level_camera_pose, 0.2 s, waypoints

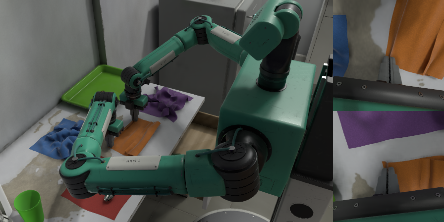R -130 929 1121, 1 100 0, 91 0 -42, 2. L -216 929 959, -1 100 0, 91 0 -41, 1. Base. Camera 1692, 0 62 78, 100 -1 0
R467732530501600500591500458002 L446732490499600500591500459001 B500500500

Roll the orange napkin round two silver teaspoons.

R468733530502600500591498459003 L446733490501600499591499459003 B501500500
